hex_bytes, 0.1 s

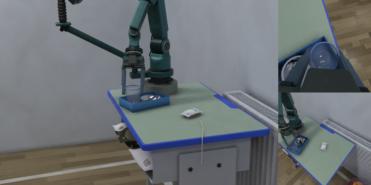R -38 464 1574, -5 86 -51, -99 0 11, 59. Camera 532, -1 29 96, 100 3 0

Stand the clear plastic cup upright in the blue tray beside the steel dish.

800800800800800800542
